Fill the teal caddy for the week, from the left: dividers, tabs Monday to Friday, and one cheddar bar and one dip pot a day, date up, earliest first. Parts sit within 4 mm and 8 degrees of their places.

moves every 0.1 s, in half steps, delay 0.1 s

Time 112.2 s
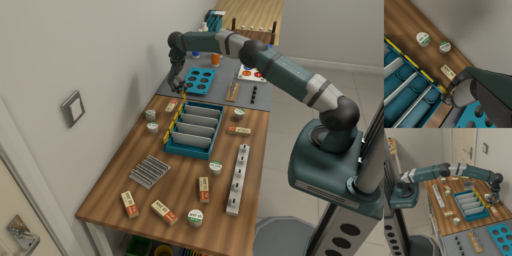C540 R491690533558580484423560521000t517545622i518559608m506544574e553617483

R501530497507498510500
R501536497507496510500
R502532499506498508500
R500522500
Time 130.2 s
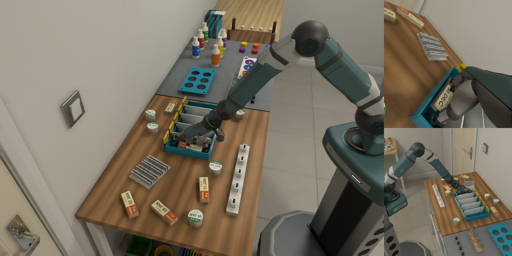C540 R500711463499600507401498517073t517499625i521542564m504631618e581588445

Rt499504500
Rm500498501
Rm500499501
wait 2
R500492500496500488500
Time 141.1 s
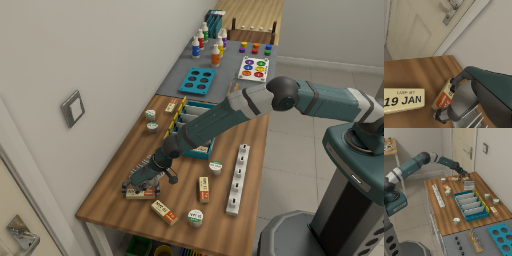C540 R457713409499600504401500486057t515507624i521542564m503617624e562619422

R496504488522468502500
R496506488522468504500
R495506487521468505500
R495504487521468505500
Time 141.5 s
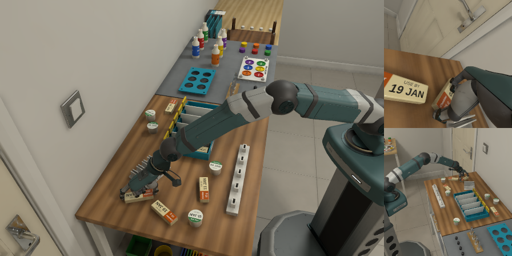C540 R455714407494598518407501464057t516507624i521542564m503617624e562621420

R496502488522470507500
R497492490519474506500
R499462494511484503500
R499430498
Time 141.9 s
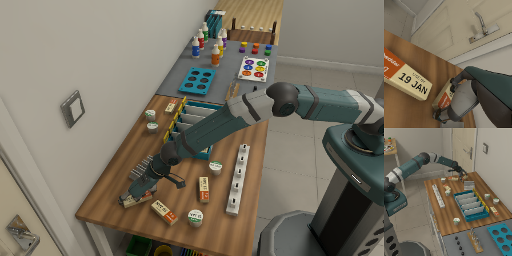C540 R454713405486594530415504447057t516507624i521542564m503617624e562619419

R503410505
R509408513498504501500
R523422535496510500500
R539440561494516497500
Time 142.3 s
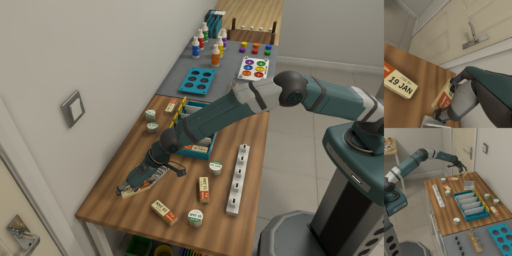C540 R456696407485594530415503447057t516507624i521542564m503617624e567607420

R554466580492522497500
R561486590492526497500
R563498594491526496500
R562498596491528496500
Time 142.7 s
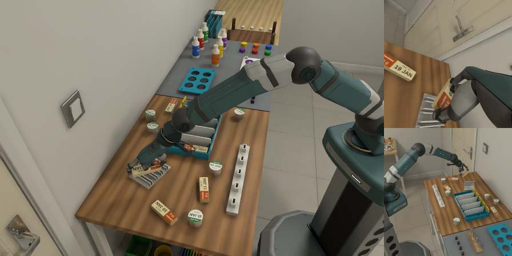C540 R467689423491596526408501461057t516507624i521542564m503617624e575594428

R563500598492528497500
R563500598493528499500
R562498596493526499500
R562498596493528499500
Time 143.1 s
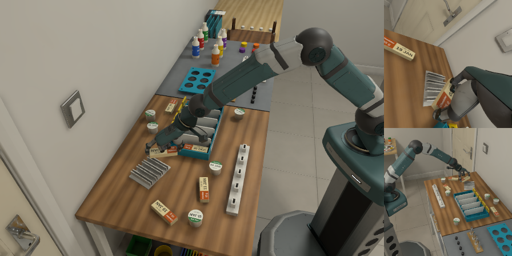C540 R480690442496598521402500480057t516507624i521542564m503617624e582586435

R563498598494528497500
R566500599494528497500
R563500598495528498500
R562502596496528500500
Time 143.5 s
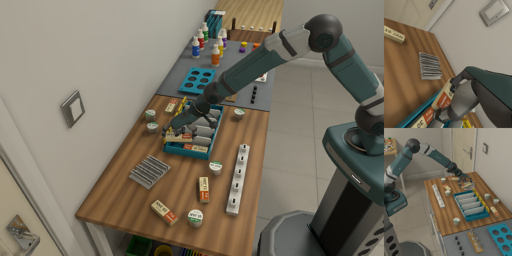C540 R493690461501599516400501500057t516507624i521542564m503617624e589580442

R558510589496526500500
R552522577497522499500
R532532549
R512534523499504498500
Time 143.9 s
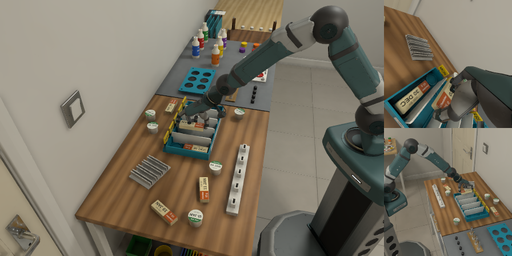C540 R504692477503599513401501517057t516507624i521542564m503617624e592580448

R504524507
R501508502500500500500
hold
R500498500
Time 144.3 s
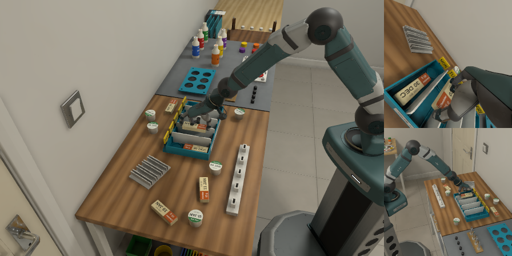C540 R505696479504599513402502518057t516507624i521542564m503617624e590581449

R498502501
R499512498502500504500
R500522496504498507500
R500536496504498507500
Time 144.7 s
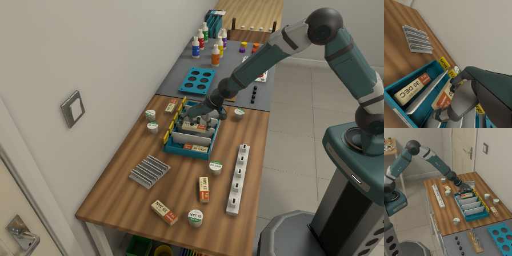C540 R505698478502599513402500517057t516507624i521542564m503617624e589582449

R499544498
R500548500
R500542500
R500532500
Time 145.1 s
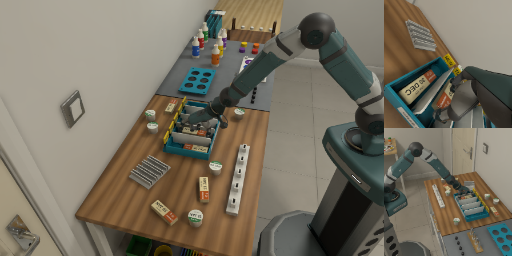C540 R505707478500599515401498517057t516507624i521542564m503617624e585587451

R500518500
R500510500
hold
hold
